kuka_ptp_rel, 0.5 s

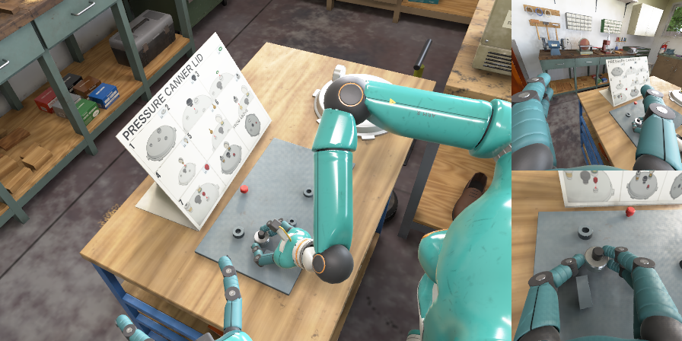R joints 120 20 -107 110 -129 98 39, 493 -5 879, 77 -28 -57, -21 -96 19, 28, tips 0 -26 146, 12 15 148, -12 23 147. L joints 25 55 41 142 73 -63 106, 451 288 1182, 88 -47 -7, -47 -88 2, 126, tips 0 75 145, 12 -74 147, -12 -74 147. Torso joints 433. Base. Camera 211 446 1709, 35 -56 -75, -88 -47 -7

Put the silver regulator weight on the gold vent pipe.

R: PTP_REL {A1 2.66, A2 5.15, A3 2.96, A4 4.51, A5 3.62, A6 1.47, A7 -0.57}
R: GRIP(10.0)
R: SET_thumb({thumb_x 0.0, thumb_y 11.1, thumb_z -3.3})
R: SET_index({index_x 0.0, index_y -6.6, index_z -3.3})
R: SET_middle({middle_x 0.0, middle_y -8.1, middle_z -2.3})
L: PTP_REL {A1 0.06, A2 0.05, A3 -0.06, A4 0.08, A5 -0.09, A6 -0.03, A7 0.14}
